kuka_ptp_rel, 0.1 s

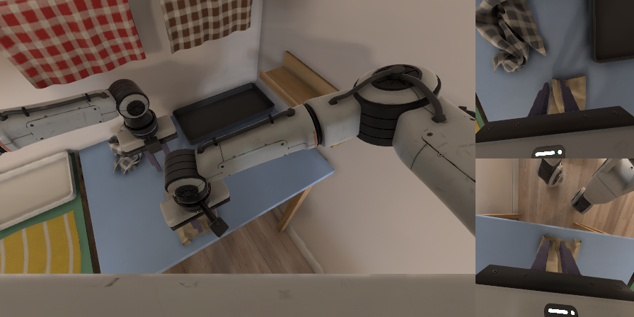R joints 81 -4 -110 95 79 -72 73, 306 84 29, 0 0 -100, -50 87 1, 26. L joints 69 42 -88 91 72 -78 -99, 486 224 31, 3 2 -100, 50 -87 0, 28. Torso joints 376. Base. Head 0 56. Camera 141 0 573, 56 0 -83, 0 -100 0

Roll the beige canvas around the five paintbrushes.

R: PTP_REL {A1 -0.25, A2 -0.07, A3 -0.19, A4 -0.17, A5 -0.23, A6 0.16, A7 0.02}
L: PTP_REL {A1 -0.20, A2 -0.10, A3 -0.06, A4 -0.21, A5 -0.15, A6 0.22, A7 -0.05}
